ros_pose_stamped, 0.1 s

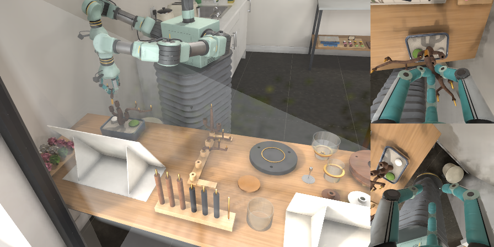R 389 -303 1089, 0 1 -100, -85 -52 0, 46, tips 0 -31 147, 27 16 146, -27 15 147. L 529 -58 1004, -2 -15 -99, 75 -66 9, 5, tips 0 14 146, 4 -7 143, -7 -7 143. Base. Camera 1107 994 1577, -58 -59 -57, -67 74 -8
right_pose: {position: {x: 0.3885, y: -0.3030, z: 1.0889}, orientation: {x: -0.873, y: 0.488, z: 0.002, w: 0.002}}
right_gripper: {position: 0.0458}
right_thumb: {thumb_x: 0.0000, thumb_y: -0.0308, thumb_z: 0.1466}
right_index: {index_x: 0.0270, index_y: 0.0157, index_z: 0.1463}
right_middle: {middle_x: -0.0267, middle_y: 0.0152, middle_z: 0.1468}
left_pose: {position: {x: 0.5287, y: -0.0580, z: 1.0038}, orientation: {x: 0.909, y: 0.409, z: -0.039, w: 0.066}}
left_gripper: {position: 0.0048}
left_thumb: {thumb_x: 0.0000, thumb_y: 0.0138, thumb_z: 0.1462}
left_index: {index_x: 0.0042, index_y: -0.0068, index_z: 0.1428}
left_middle: {middle_x: -0.0065, middle_y: -0.0068, middle_z: 0.1430}
base: {forward: 0.0000, left: 0.0000, turn_left: 0.000}

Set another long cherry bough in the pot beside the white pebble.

right_pose: {position: {x: 0.3886, y: -0.3028, z: 1.0890}, orientation: {x: -0.873, y: 0.488, z: 0.002, w: 0.002}}
right_gripper: {position: 0.0460}
right_thumb: {thumb_x: 0.0000, thumb_y: -0.0309, thumb_z: 0.1466}
right_index: {index_x: 0.0266, index_y: 0.0154, index_z: 0.1462}
right_middle: {middle_x: -0.0266, middle_y: 0.0151, middle_z: 0.1467}
left_pose: {position: {x: 0.5303, y: -0.0830, z: 1.0019}, orientation: {x: 0.828, y: 0.553, z: -0.032, w: 0.083}}
left_gripper: {position: 0.0060}
left_thumb: {thumb_x: 0.0000, thumb_y: -0.0072, thumb_z: 0.1341}
left_index: {index_x: -0.0118, index_y: 0.0071, index_z: 0.1297}
left_middle: {middle_x: 0.0110, middle_y: 0.0062, middle_z: 0.1293}
base: {forward: 0.0001, left: -0.0002, turn_left: 0.000}
